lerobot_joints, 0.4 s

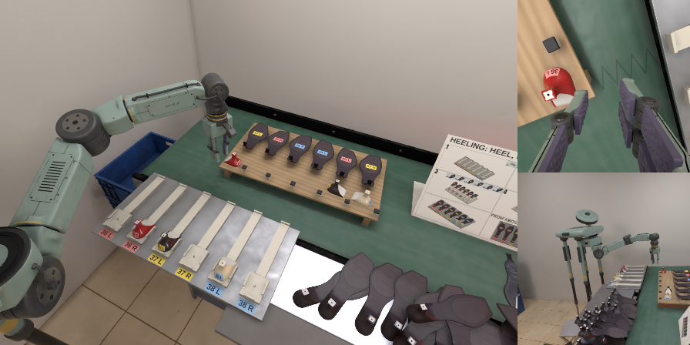R joints -47 107 91 69 -107 -96 -109, 827 114 149, -1 -1 -100, -100 8 1, 32. Torso joints 599. Base. Camera 366 -470 783, 54 46 -70, 68 -73 3
{"j1.pos": -46.8, "j2.pos": 107.2, "j3.pos": 90.7, "j4.pos": 69.4, "j5.pos": -106.9, "j6.pos": -95.6, "j7.pos": -108.8, "grip.pos": 27, "t1.pos": 598.8, "forward.pos": 0.0, "left.pos": 0.0, "turn_left.pos": 0.0}

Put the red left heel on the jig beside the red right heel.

{"j1.pos": -32.3, "j2.pos": 104.5, "j3.pos": 93.9, "j4.pos": 43.6, "j5.pos": -102.8, "j6.pos": -97.8, "j7.pos": -110.4, "grip.pos": 27, "t1.pos": 598.8, "forward.pos": 0.1, "left.pos": 0.0, "turn_left.pos": 0.0}
